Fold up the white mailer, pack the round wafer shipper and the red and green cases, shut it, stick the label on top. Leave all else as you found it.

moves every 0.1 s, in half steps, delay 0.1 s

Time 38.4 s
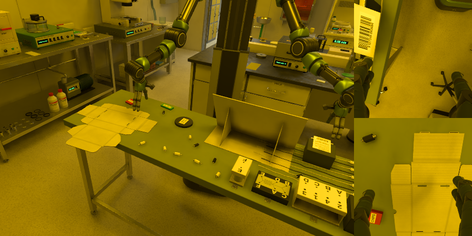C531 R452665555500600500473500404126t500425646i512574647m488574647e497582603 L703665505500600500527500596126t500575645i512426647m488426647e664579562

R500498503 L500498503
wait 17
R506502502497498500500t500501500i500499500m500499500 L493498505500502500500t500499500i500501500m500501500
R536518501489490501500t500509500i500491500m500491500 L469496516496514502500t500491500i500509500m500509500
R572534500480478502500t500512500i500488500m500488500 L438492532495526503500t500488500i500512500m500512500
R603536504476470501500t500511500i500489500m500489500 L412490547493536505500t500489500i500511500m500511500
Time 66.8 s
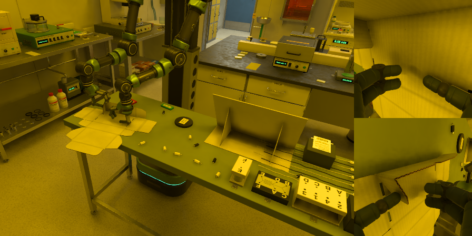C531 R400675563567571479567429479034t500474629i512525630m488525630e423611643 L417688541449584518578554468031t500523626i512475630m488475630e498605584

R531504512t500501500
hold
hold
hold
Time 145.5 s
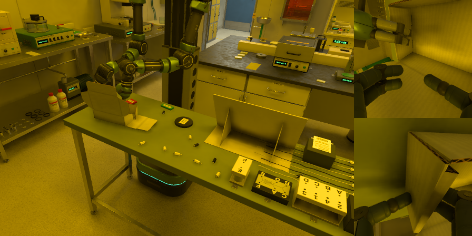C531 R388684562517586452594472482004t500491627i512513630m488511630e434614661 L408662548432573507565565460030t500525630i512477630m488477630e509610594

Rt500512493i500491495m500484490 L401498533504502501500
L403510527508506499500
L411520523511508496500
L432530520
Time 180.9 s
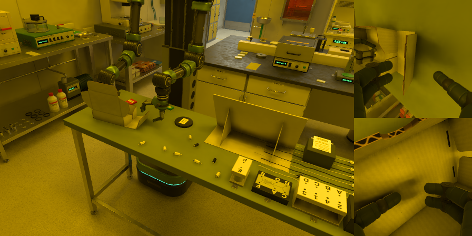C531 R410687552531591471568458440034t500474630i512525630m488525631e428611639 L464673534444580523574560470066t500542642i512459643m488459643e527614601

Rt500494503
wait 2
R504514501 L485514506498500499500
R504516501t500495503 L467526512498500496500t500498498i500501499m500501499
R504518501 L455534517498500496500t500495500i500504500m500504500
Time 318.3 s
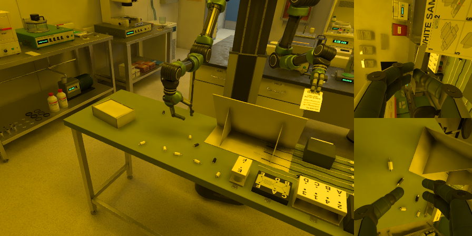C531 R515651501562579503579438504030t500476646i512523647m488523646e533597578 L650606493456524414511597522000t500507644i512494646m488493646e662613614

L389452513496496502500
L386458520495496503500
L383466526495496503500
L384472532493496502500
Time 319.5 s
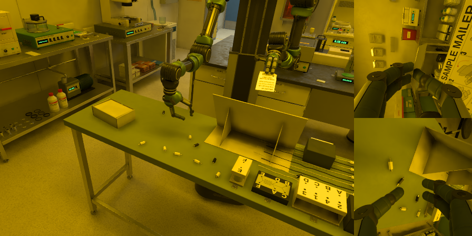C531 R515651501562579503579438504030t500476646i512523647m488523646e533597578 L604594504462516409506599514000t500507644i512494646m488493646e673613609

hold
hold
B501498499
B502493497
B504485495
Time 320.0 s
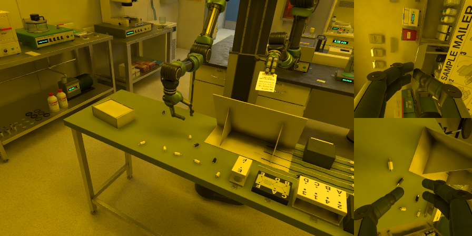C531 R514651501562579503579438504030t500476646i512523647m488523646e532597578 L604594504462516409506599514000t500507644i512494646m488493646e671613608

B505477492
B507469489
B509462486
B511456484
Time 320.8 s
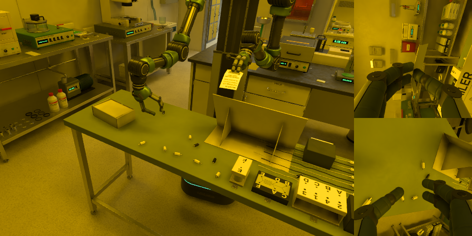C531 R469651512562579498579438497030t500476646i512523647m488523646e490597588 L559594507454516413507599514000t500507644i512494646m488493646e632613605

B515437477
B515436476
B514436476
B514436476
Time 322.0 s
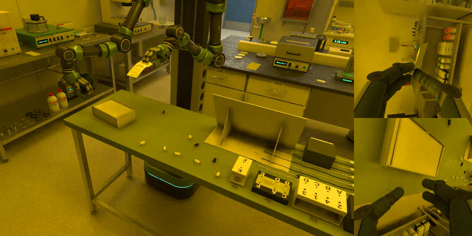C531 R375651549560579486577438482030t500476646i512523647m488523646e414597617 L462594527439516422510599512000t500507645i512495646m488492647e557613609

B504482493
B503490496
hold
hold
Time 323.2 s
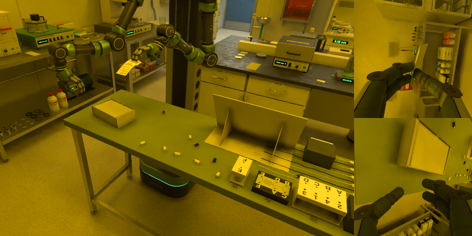C531 R364651554560579485576438481030t500476646i512523647m488523646e405597622 L451594531437516424510599512000t500507645i512495646m488493646e547613610

R566510530500528497500 L458566536498500499500
R590514542498538496500 L442590549
R594512543498540496500 L439594553498498499500
R594514543498540496500 L439596553
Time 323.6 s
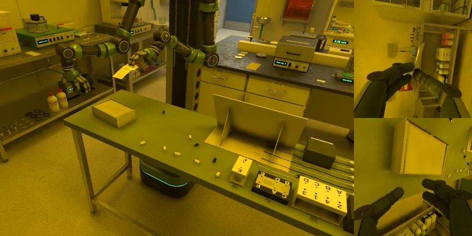C531 R376653558557578474571437469030t500476646i512523647m488523646e417606633 L444606536438516423511599511000t500507645i512495646m488493646e550613609

R590514542500538497500 L440596552500498497500
R561510529500526497500 L442598553500498497500t500495497m500506498
L443598554
L445596555500498500500
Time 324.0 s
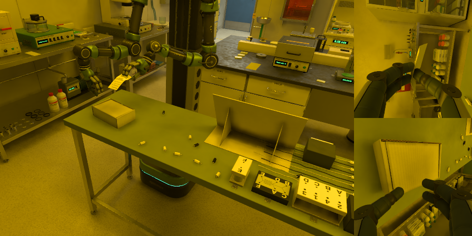C531 R389655564552577463563436455030t500476646i512523647m488523646e427611643 L433623546439516422512599511000t500507645i512495645m488493646e547613605

R502500501 L446596557500498500500
R502498501500500500500 L447594562500498503500t500494498i500506497
L447592568500498503500t500493497i500507497
L448586574502498504500t500492497m500507497
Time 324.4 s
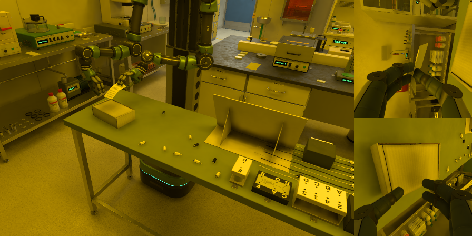C531 R389655564552577462562436455030t500476646i512523647m488523646e427611643 L422641556441515421510599511000t500507644i512495645m488493646e539614603

L449576572502498504500
L464550551
L484524526
L497506507500500500500t500494498i500506498m500506498
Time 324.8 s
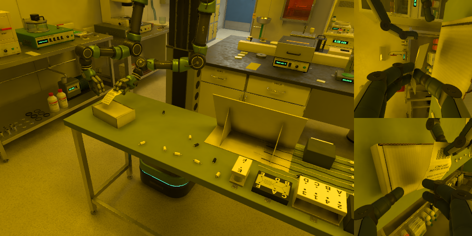C531 R389655564552577462562436455030t500476646i512523647m488523646e427611643 L415653566442514420508599511000t500507644i512495645m488493646e531614604

Lt500496499i500505498m500504498
hold
hold
Lm500505498
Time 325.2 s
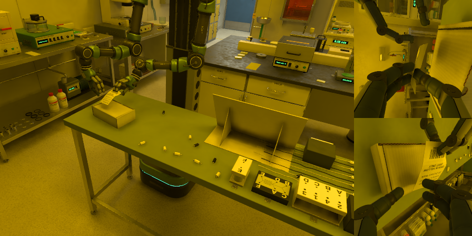C531 R389655564552577462562436455030t500476646i512523647m488523646e427611643 L414654567442514420508599511000t500507645i512495646m488493646e530614604

L504498501
hold
hold
L503498500
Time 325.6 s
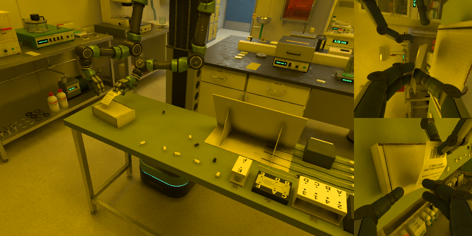C531 R389655564552577462562436455030t500476646i512523647m488523646e427611643 L414654567442514420508599511000t500507645i512495646m488493646e530614604

hold
hold
L500520490
L500540482500502500500
L501546483
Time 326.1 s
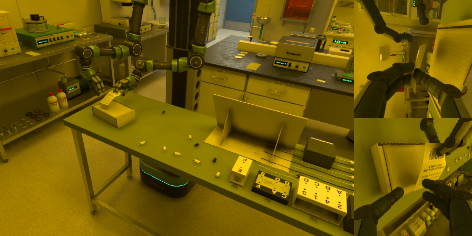C531 R389655564552577462562436455030t500476646i512523647m488523646e427611643 L414655566442514420508599511000t500507645i512495646m488493646e530614604

L502538491
L503530500505500497500
R506500499 L503526503512500492500
R524508486 L503520503523500485500
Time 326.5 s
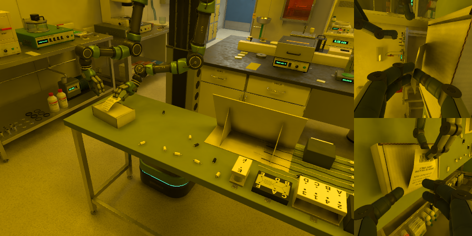C531 R389655564552577462562436455030t500476646i512523647m488523646e427611643 L414663564441517421510599514000t500507645i512495646m488493646e528614604

R544518471 L502516501530500478500
R556524460500502500500 L500510500536500475500
R561526457 L500506500536502475500
R561526457 L502504501525502482500
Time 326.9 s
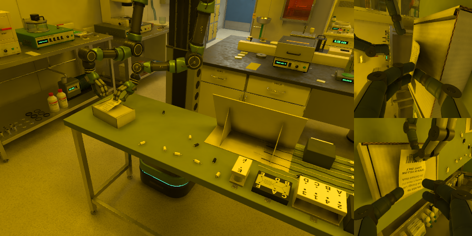C531 R398659558552577462562436454030t500476646i512523647m488523646e429611642 L414666564445540427524591533000t500507645i512495646m488493646e526613603

R558526460
R540528473
R520528488
R507528498
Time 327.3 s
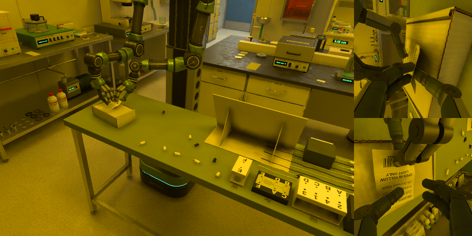C531 R405664552551577462562436454030t500476646i512523647m488523646e430611641 L414667565447547429528588537000t500507645i512495646m488493646e524613603

R502524501 L502498501
R502516501
hold
Lt500495498i500506497m500503499
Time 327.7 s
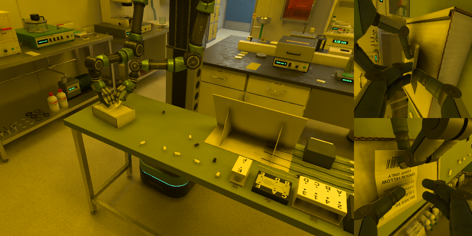C531 R405667552551577462562436454027t500479644i512523647m488523646e430611640 L414667565447547429528588537000t500507645i512494646m488494646e524613603

Rt500495501
hold
Rt500494502
Rt500493502
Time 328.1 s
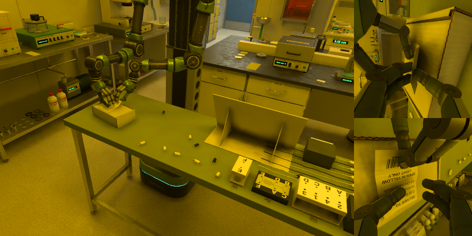C531 R405667552551577462562436454027t500479644i512523647m488523646e430611640 L414667565447547429528588537000t500507645i512494646m488493646e524613603

Lt500496498i500505498m500503499
Rt500492502 L500496500t500499499i500502499m500501499
Rt500491502 L501492498t500501500i500499500m500499500
L501490498t500502500i500498500m500497500
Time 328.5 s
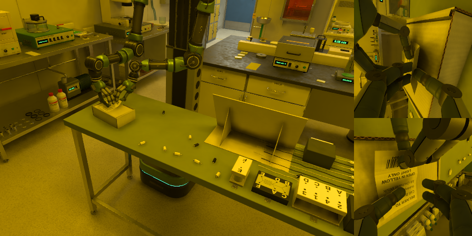C531 R405667552551577462562436454027t500479644i512523647m488523646e430611640 L414667564447547429528589537000t500508645i512494646m488493646e524613603

Rt500490503 L502488501t500503500i500496500m500496500
L506490505t500504500i500495500m500495500
Rt500489503 L511492512t500506499i500493500m500494500
L518496522
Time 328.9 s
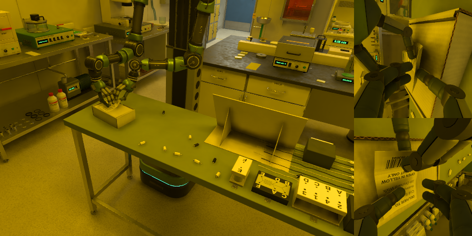C531 R405667552551577462562436454028t500478645i512523647m488523646e430611640 L414665565447547429528589537009t500515646i512489646m488488646e525613603

Rt500489502 L524498530t500503499i500496501
L528498536
L531498535
Rt500489502 L542494531t500498499
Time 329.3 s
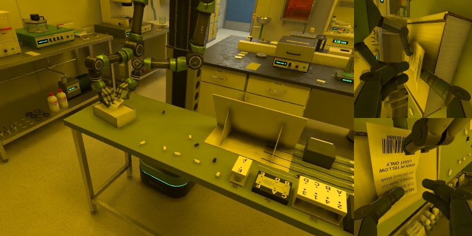C531 R405667552551577462562436454029t500477645i512523647m488523646e430611640 L418665570447546429528589537017t500519646i512485647m488486646e529614603

L554490523
L561488516t500498500
L564486513
L564486513
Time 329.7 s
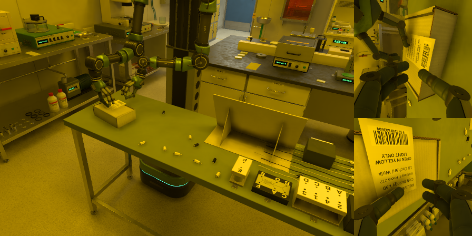C531 R405667552551577462562436454030t500476645i512523647m488523646e430611640 L429663574447547429528588537014t500517645i512485647m488486646e539614603

L560488512
Rt500489502 L539492509
L519496505
hold
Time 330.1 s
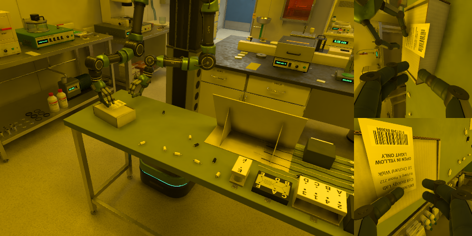C531 R405667552551577462562436454030t500476645i512523647m488523646e430611640 L436661575447546429528589537014t500517645i512485647m488486646e547613603

hold
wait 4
L499500502
hold
hold
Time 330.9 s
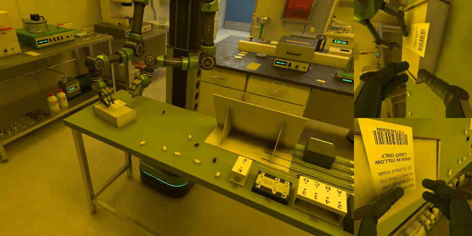C531 R405667552551577462562436454030t500476645i512523647m488523646e430611640 L436661575447546429528589537014t500517645i512485647m488486646e547613603

L502500501
hold
L499502502t500504500i500495500m500495500
L486512504493500505500t500508500i500492500m500492500
L471526510487500510500t500507500
L463534514480502515500
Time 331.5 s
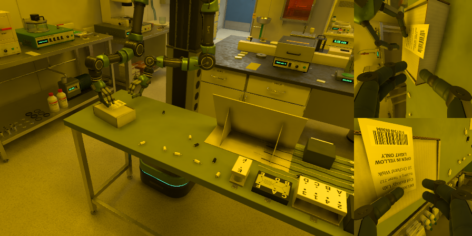C531 R405667552551577462562436454030t500476645i512523647m488523646e430611640 L434663576446543428526590534026t500522645i512479647m488480646e545613602

L459538516479502516500
L461538517479502516500m500499500
L462536515482502516500
L476524511487502510500
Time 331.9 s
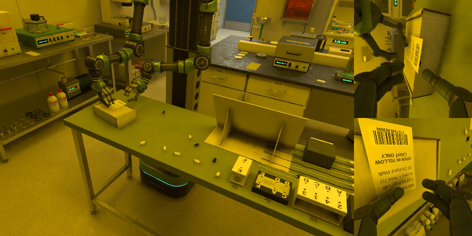C531 R405667552551577462562436454030t500476645i512523647m488523646e430611640 L427669578442529424518596523029t500524645i512477647m488478646e540614603

L488512506
hold
hold
hold
L498502496t500499500i500502500
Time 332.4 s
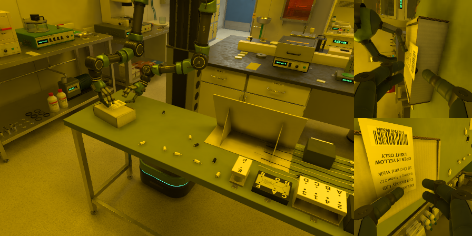C531 R405667552551577462562436454030t500476645i512523647m488523646e430611640 L425671579441524423515597519029t500524645i512477647m488477646e536614603

L493506489t500496499i500504499m500503500
Rt500489502 L489508486t500497500i500504500
L490510484i500502500m500502500
L490508484t500495499i500504499m500504499
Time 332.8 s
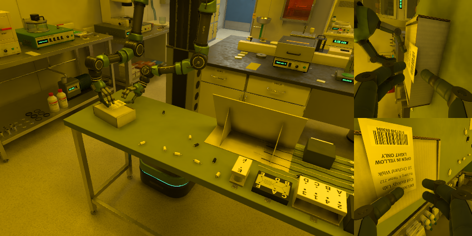C531 R405667552551577462562436454030t500476645i512523647m488523646e430611640 L423672577441524423515597519024t500521645i512480647m488480646e535614604

L489506486t500498500i500501500m500501500
L487502484t500497499i500503499m500502499
L487500481t500499501i500502501m500502501
L490492487504500498500t500499500i500501500m500501500
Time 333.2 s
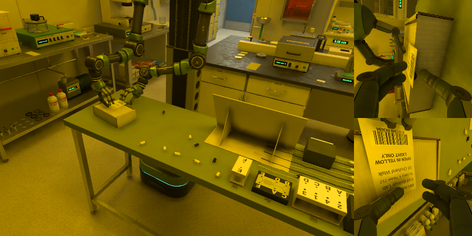C531 R405667552551577462562436454030t500476645i512523647m488523646e430611640 L421673574441524423515597519019t500518645i512483646m488482646e532614604

L495484493505502497500t500495499i500504499m500504500
L497480497507502495500t500499500i500501500m500501500
L498480499508500493500t500496499i500504499m500503499
L498482496509500492500t500502501i500499501m500499501
